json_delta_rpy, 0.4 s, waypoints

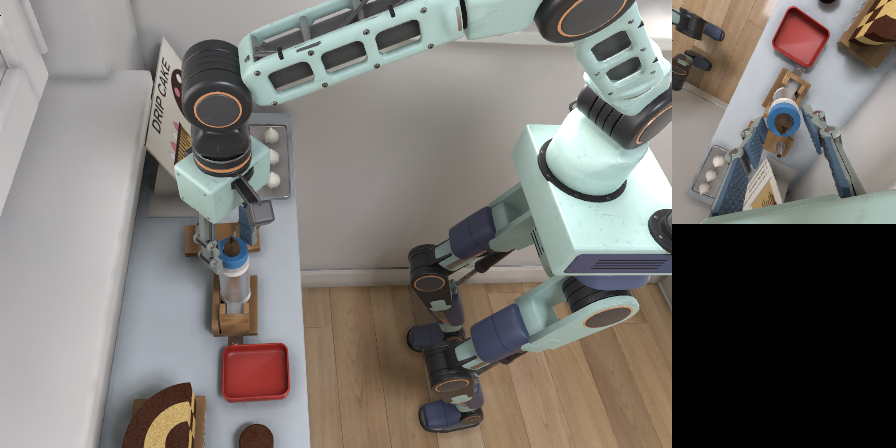R 605 156 183, 0 0 -100, 68 73 -1, 52. Camera 557 578 816, -13 -58 -80, -99 7 11

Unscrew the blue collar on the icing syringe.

{"arm": {"position": {"x": -0.1, "y": -0.3, "z": 0.4}, "rotation": {"roll": 0.1, "pitch": -0.5, "yaw": -51.0}}}
